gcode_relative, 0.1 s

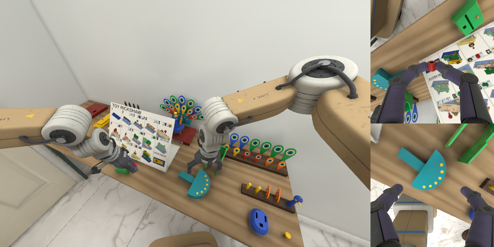R 355 -120 917, 6 0 -100, -4 -100 0, 104, tips 0 -61 146, 0 60 147. L 412 176 925, 26 -16 -95, 82 55 14, 10, tips 0 13 146, 0 -14 146. Base. Head -7 41. Camera 104 -10 1409, 75 -9 -66, -12 -99 0

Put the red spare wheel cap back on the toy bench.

T1 G91 G1 X0.0 Y0.0 Z0.0 A0.0 B0.0 C0.0 S103.2
T2 G91 G1 X1.6 Y1.2 Z-11.4 A-3.2 B-2.4 C3.4 S0.0
